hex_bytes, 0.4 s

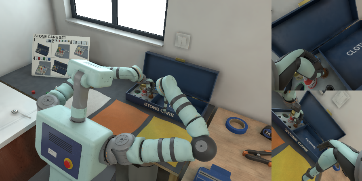R 185 677 842, 0 100 0, 54 0 84, 81, tips 13 -10 103, 18 89 104, 3 90 105. L 119 776 1094, 27 96 -12, -54 4 -84, 17, tips 13 -24 104, 18 -53 106, 3 -53 105. Base. Camera 849, 2 57 82, 100 -3 0

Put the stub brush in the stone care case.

8008008008008008000008008008008008008008008008007D97FD873800800800FB0800800800800800800800800800800800800
